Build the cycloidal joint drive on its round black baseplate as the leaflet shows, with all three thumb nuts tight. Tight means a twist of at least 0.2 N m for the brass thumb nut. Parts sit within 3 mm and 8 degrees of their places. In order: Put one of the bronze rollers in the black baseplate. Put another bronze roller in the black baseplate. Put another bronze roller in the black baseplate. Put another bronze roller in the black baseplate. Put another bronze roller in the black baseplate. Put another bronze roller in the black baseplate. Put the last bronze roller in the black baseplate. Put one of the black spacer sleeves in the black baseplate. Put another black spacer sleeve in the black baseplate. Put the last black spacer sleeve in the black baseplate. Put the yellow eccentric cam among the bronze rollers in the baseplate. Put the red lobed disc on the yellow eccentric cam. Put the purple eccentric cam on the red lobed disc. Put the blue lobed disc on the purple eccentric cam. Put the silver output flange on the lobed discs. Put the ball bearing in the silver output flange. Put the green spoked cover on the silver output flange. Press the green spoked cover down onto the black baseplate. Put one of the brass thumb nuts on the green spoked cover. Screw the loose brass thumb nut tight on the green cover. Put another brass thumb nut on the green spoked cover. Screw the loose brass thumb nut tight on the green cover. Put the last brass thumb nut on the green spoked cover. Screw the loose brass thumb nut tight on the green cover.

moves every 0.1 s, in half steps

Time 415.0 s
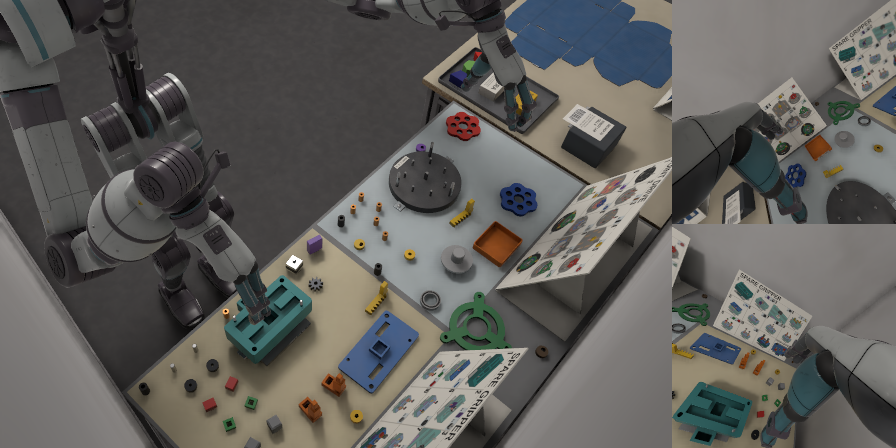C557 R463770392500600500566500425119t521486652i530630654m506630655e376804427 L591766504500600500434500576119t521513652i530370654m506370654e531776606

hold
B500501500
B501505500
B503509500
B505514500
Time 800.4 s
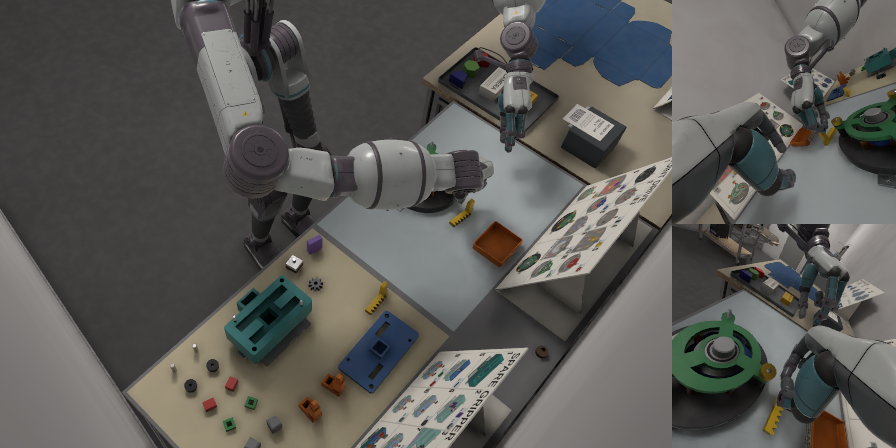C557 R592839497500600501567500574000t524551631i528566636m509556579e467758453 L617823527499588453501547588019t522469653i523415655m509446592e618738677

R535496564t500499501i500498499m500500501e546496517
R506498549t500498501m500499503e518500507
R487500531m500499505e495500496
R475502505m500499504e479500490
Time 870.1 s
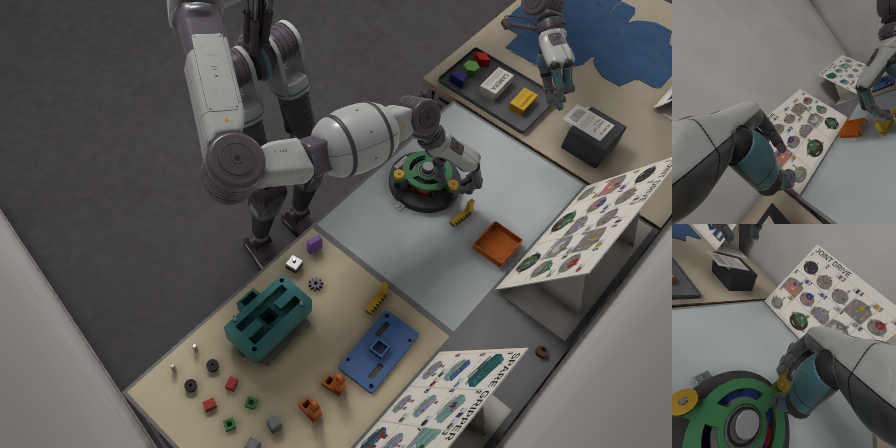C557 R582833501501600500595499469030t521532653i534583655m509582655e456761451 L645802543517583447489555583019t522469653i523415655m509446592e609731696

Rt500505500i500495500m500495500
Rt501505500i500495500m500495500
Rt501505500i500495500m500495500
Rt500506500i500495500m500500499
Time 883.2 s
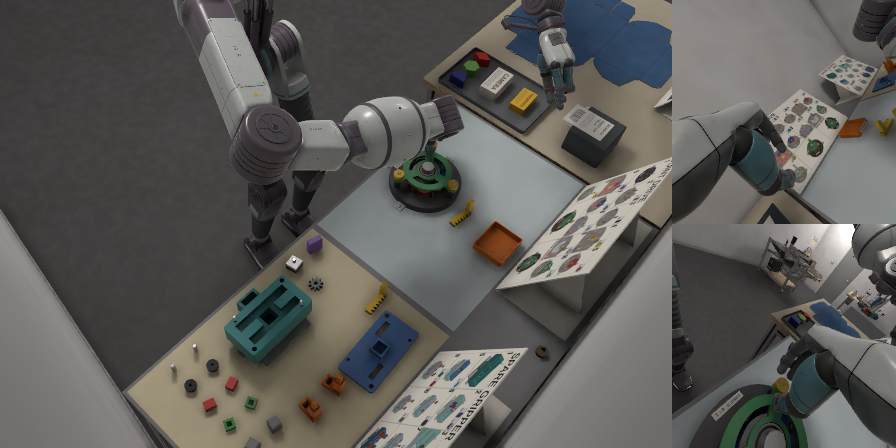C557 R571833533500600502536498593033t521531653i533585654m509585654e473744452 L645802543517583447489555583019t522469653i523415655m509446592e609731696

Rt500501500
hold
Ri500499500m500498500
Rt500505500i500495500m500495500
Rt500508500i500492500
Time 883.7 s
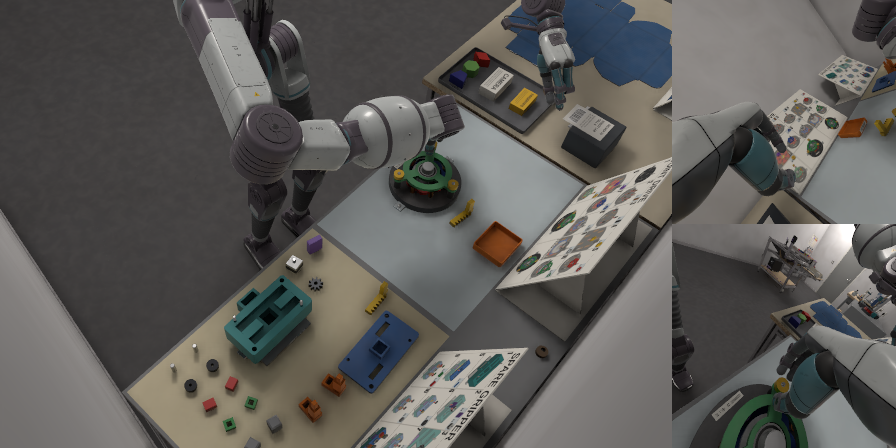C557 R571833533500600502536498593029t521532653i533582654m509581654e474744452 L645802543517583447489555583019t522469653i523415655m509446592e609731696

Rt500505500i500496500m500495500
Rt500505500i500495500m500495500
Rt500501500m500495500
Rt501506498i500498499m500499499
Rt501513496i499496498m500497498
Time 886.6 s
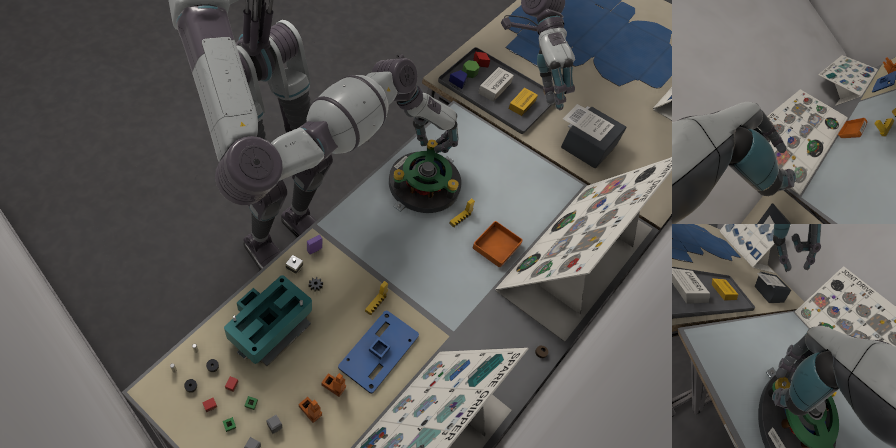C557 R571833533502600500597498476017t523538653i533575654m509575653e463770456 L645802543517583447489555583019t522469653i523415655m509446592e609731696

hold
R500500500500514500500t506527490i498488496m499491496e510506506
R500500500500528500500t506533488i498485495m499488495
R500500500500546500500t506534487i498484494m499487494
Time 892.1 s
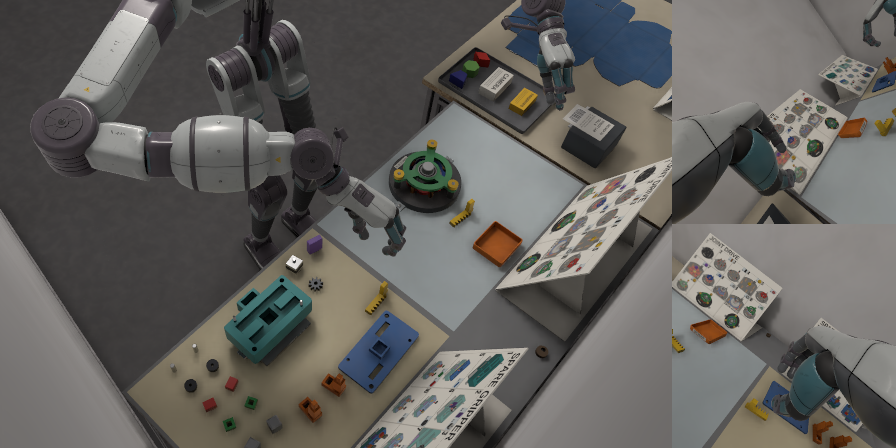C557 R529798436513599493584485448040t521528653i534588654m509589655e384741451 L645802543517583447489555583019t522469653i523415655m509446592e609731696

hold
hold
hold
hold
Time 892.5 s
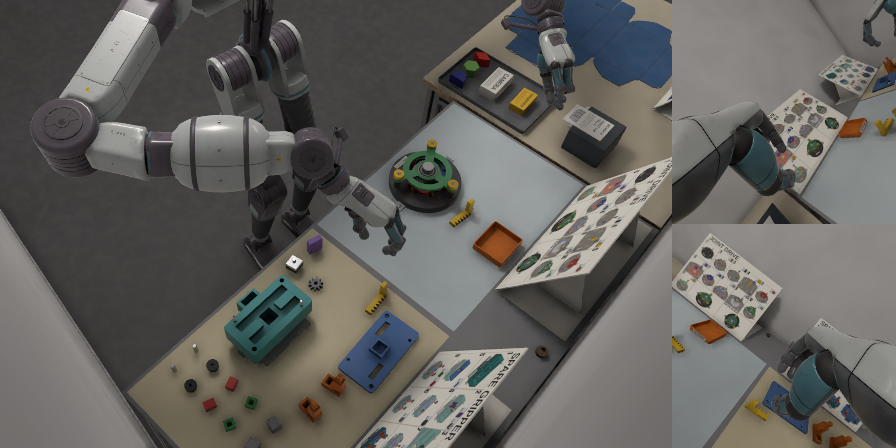C557 R529798436513599492584485448040t521528653i534588654m509589655e384741451 L645802543517583447489555583019t522469653i523415655m509446592e609731696

hold
hold
hold
hold
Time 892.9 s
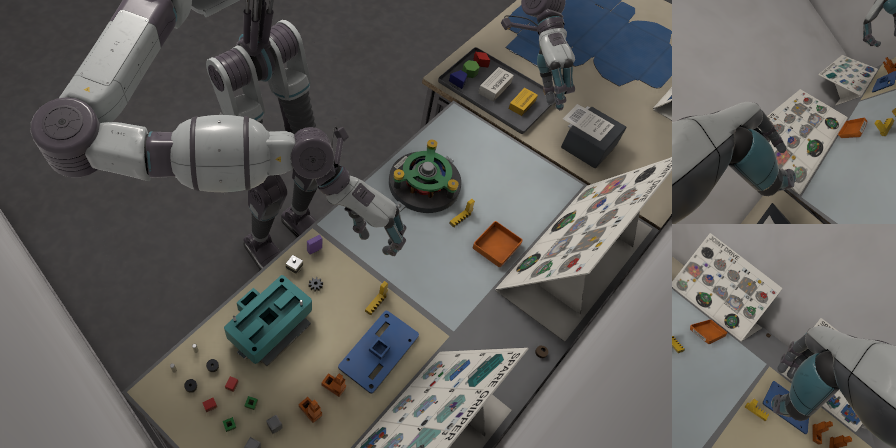C557 R529798436513599492584485448040t521528653i534588654m509589655e384741451 L645802543517583447489555583019t522469653i523415655m509446592e609731696

done
